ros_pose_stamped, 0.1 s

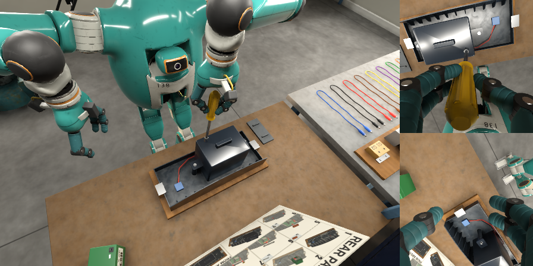R 367 -306 308, 0 0 -100, -86 51 0, 55, tips 0 -37 146, 12 35 147, -12 35 147. L 435 -16 357, -1 0 -100, -25 -97 0, 13, tips 0 15 144, 12 -13 145, -12 -17 146. Base. Camera 706 -221 742, -47 30 -83, 47 88 6
right_pose: {position: {x: 0.3670, y: -0.3065, z: 0.3082}, orientation: {x: 0.497, y: -0.868, z: 0.002, w: 0.002}}
right_gripper: {position: 0.0549}
right_thumb: {thumb_x: 0.0000, thumb_y: -0.0369, thumb_z: 0.1456}
right_index: {index_x: 0.0115, index_y: 0.0351, index_z: 0.1468}
right_middle: {middle_x: -0.0115, middle_y: 0.0351, middle_z: 0.1468}
left_pose: {position: {x: 0.4355, y: -0.0159, z: 0.3567}, orientation: {x: -0.992, y: 0.126, z: 0.005, w: 0.000}}
left_gripper: {position: 0.0134}
left_thumb: {thumb_x: 0.0000, thumb_y: 0.0153, thumb_z: 0.1445}
left_index: {index_x: 0.0115, index_y: -0.0133, index_z: 0.1453}
left_middle: {middle_x: -0.0115, middle_y: -0.0172, middle_z: 0.1464}
base: {forward: 0.0000, left: 0.0000, turn_left: 0.000}

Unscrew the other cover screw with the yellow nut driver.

right_pose: {position: {x: 0.3668, y: -0.3064, z: 0.3084}, orientation: {x: 0.497, y: -0.867, z: 0.002, w: 0.002}}
right_gripper: {position: 0.0556}
right_thumb: {thumb_x: 0.0000, thumb_y: -0.0368, thumb_z: 0.1457}
right_index: {index_x: 0.0115, index_y: 0.0355, index_z: 0.1468}
right_middle: {middle_x: -0.0115, middle_y: 0.0355, middle_z: 0.1468}
left_pose: {position: {x: 0.4403, y: -0.0428, z: 0.3477}, orientation: {x: -0.934, y: 0.358, z: 0.001, w: 0.000}}
left_gripper: {position: 0.0000}
left_thumb: {thumb_x: 0.0000, thumb_y: -0.0038, thumb_z: 0.1356}
left_index: {index_x: 0.0115, index_y: -0.0022, index_z: 0.1405}
left_middle: {middle_x: -0.0115, middle_y: 0.0018, middle_z: 0.1384}
